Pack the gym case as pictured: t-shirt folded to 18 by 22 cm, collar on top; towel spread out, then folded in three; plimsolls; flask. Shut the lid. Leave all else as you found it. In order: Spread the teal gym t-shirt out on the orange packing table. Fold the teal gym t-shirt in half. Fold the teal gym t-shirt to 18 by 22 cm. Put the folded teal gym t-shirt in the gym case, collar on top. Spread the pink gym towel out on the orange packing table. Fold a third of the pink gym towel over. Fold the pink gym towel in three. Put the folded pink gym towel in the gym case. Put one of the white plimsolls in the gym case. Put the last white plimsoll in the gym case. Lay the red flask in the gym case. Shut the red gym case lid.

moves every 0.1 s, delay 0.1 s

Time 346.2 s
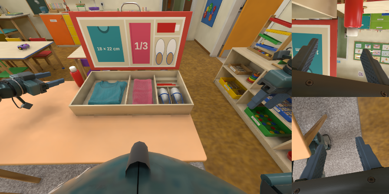C544 R597568305499600500600501502051e635535244 L392573358532531590410482539074e366539236 E497545

L493517511502499492500
L492519513502499491500
L492520515503499491500
L493521515503499491500
L494518512502499493500
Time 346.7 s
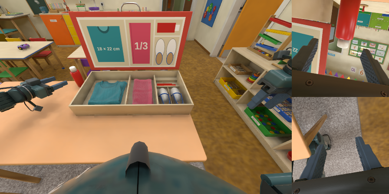C544 R597568305499600500600501502051e635535244 L388583364535522591407495537074e367545244 E497545

L496509506501499496500
hold
hold
L501500500
hold
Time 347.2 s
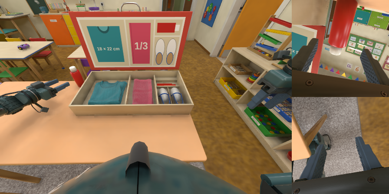C544 R597568305499600500600501502051e635535244 L386588368535518592407501536074e369549248 E497545

L501500502
L501501503
L502501505
L502501505
L501501505
L501501505
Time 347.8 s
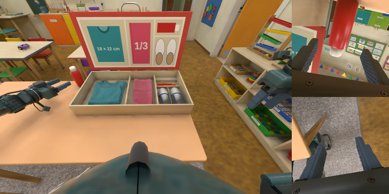C544 R597568305499600500600501502051e635535244 L387588369535518592407501536074e369550250 E497545

L502500506501500500500
L502500506
L502501505
L502501505
L502501506
